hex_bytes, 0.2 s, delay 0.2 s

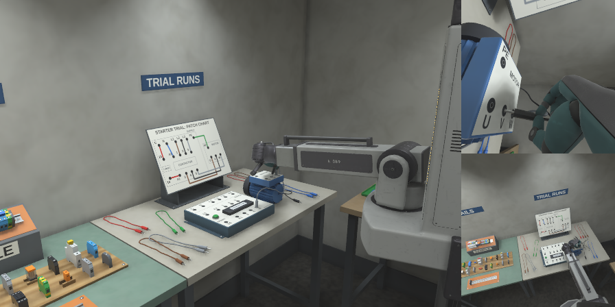R 205 495 1617, 68 62 39, -33 -21 92, 0, tips 17 40 103, 20 52 103, 7 33 76, -8 30 69, -17 31 61. Base. Camera 667, 0 26 97, 100 1 0

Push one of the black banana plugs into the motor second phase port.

8387E97DA82687C808FFF7FD8197F77FF7F07FE8017FF7DD8088037E48007FB7E5800800800
